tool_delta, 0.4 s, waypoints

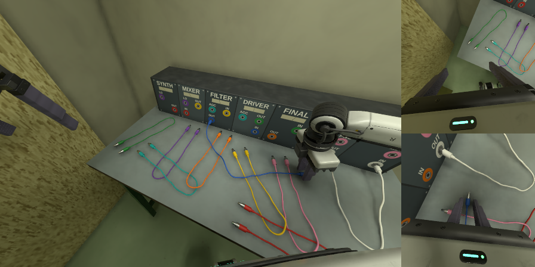R 378 447 244, 29 96 -3, -8 0 -100, 30. L -376 209 232, -4 96 29, 99 0 13, 128. Base. Head -8 45. Camera 469, 0 71 71, 100 0 0

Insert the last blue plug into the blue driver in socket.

R498500504500500500470 L500500500500500500500 B500500500
